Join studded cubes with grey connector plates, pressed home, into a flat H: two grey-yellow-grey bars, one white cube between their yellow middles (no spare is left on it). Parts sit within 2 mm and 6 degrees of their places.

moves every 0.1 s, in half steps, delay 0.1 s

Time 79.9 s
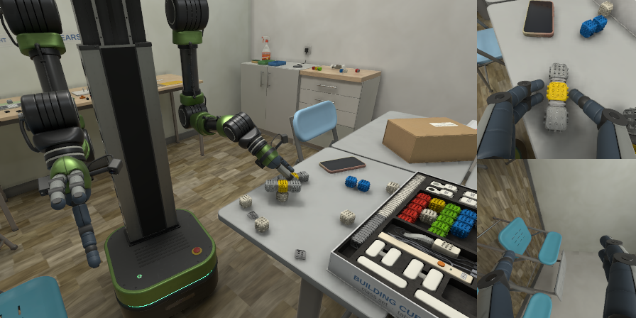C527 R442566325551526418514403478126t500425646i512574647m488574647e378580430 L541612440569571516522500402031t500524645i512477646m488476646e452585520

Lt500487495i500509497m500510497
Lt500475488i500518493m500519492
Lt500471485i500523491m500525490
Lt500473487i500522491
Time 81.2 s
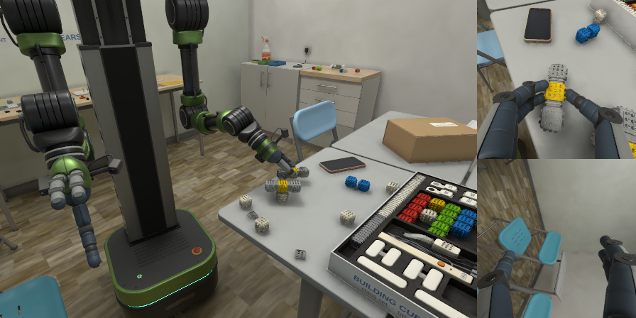C527 R442566325551526418514403478126t500425646i512574647m488574647e378580430 L540603437569571514520500402025t500520643i512480646m488477647e454585517

L477426408500520506500
L473438397499522507500
L473454388499524507500
L471464384498524509500
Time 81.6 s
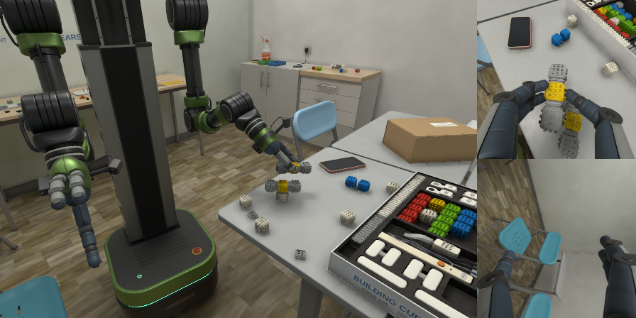C527 R442566325551526418514403478126t500425646i512574647m488574647e378580430 L537593420567574506509500400025t500520643i512480646m488477647e460585505

L471476382499526507500
L469486380498526509500
L472500380496526507500
L471514382496526507500
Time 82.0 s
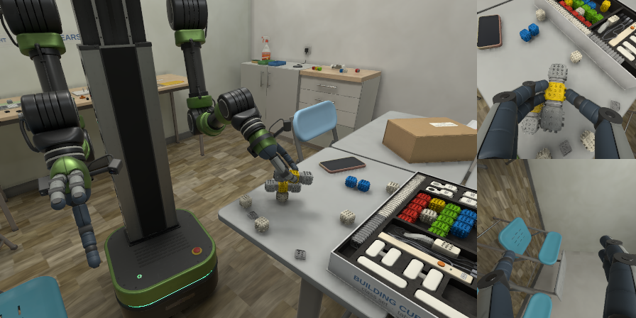C527 R442566325551526418514403478126t500425646i512574647m488574647e378580430 L532590400564577496494500400025t500520643i512480646m488477647e465582492

L474532387498524506500
L475550398498522506500
L482562426498518506500
L487566454
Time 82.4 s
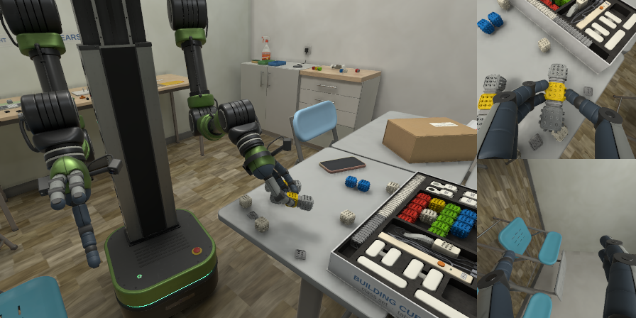C527 R442566325551526418514403478126t500425646i512574647m488574647e378580430 L528597382561579487482498402025t500520643i512480646m488477647e468579483

L493548481t500474488i500523490m500528488
hold
hold
hold
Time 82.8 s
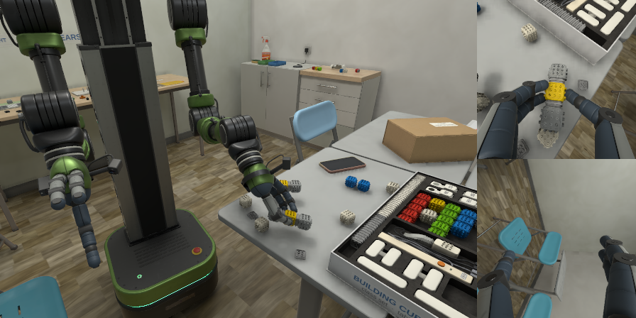C527 R442566325551526418514403478126t500425646i512574647m488574647e378580430 L528603379559579486479498402025t500520643i512480646m488477646e467579483

hold
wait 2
L504504480
L510508458500502497500
L515514434
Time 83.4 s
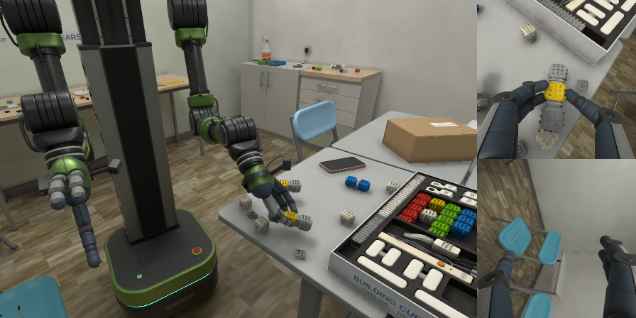C527 R442566325551526418514403478126t500425646i512574647m488574647e378580430 L528604376560579485479498402025t500520643i512480646m488477646e468578481

L516516424
L516514427
L513512440498502499500
L509514463
